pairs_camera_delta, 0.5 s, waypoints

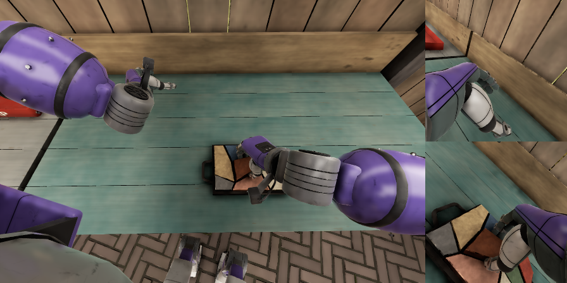R 98 64 464, -1 49 87, -31 -83 46, 42, tips 15 17 124, 24 75 125, 6 73 125, -10 42 56. L -154 -180 480, 42 -32 85, 86 44 -25, 71, tips 15 -4 125, 24 -89 126, 6 -89 125, -10 -40 66. Base. Head 15 60. Camera 476, 0 -50 -86

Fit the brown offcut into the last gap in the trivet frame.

R: position x=+0 y=+1 z=+1 grip=-1 thumb thumb_x=+1 thumb_y=-1 thumb_z=+0 index index_x=+0 index_y=+0 index_z=+0 ring ring_x=+0 ring_y=+0 ring_z=+1 | L: position x=+0 y=+0 z=+0 grip=+1 thumb thumb_x=+0 thumb_y=+1 thumb_z=+0 index index_x=+0 index_y=+0 index_z=+0 middle middle_x=+0 middle_y=+0 middle_z=+0 ring ring_x=+0 ring_y=+0 ring_z=+0 | base forward=+0 left=+0 turn_left=+0.0 | head pan=+0.0 tilt=-0.2
